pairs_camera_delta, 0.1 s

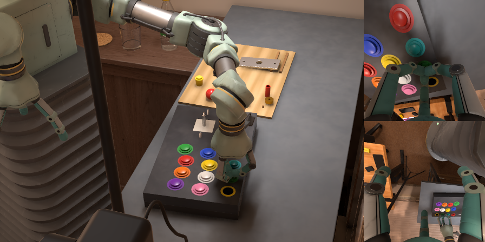R -332 22 1213, 4 79 62, 67 -48 57, 142, tips 0 -82 147, 71 41 147, -71 41 147. L 119 135 1381, 4 79 62, 100 2 -9, 0, tips 0 7 130, 6 -2 130, -5 -3 131. Base. Camera 1022, -5 -79 -61

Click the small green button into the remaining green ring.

R: position x=+2 y=+1 z=-1 rotation rx=-0.1 ry=+0.0 rz=+0.1 | L: position x=-1 y=-19 z=-8 rotation rx=+0.3 ry=-0.1 rz=+0.1 grip=+36 thumb thumb_x=+0 thumb_y=+23 thumb_z=+3 index index_x=+20 index_y=-13 index_z=+2 middle middle_x=-21 middle_y=-12 middle_z=+2 | base forward=+0 left=+0 turn_left=+0.0
